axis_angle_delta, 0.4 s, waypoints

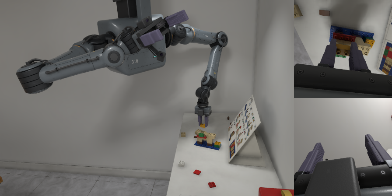R 583 -264 807, 97 -3 23, 6 -93 -36, 94. L 128 366 134, 0 0 -100, 93 37 0, 30. Base. Camera 1076 -701 848, -78 53 -34, 59 80 -10

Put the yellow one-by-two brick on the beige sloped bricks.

right position: 0.0 0.0 0.0
left position: 0.1 0.7 -1.5; rotation: 0.10 -0.32 0.94 0.2; gripper: 0.1
base: 0.0 0.0 0.0
